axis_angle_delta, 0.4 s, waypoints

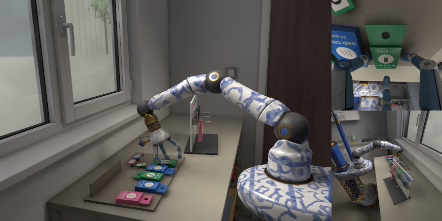R 534 -88 888, -42 -4 -91, -36 -91 21, 72, tips 0 -44 146, 38 22 146, -39 22 146. Base. Camera 174 983 1351, 32 -92 -21, -95 -33 -2

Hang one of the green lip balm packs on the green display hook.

position: 0.0 0.0 0.0; gripper: 5.1; thumb: 0.0 0.9 0.0; index: -0.9 -0.6 0.0; middle: 0.0 0.0 0.0
base: 0.0 0.0 0.0
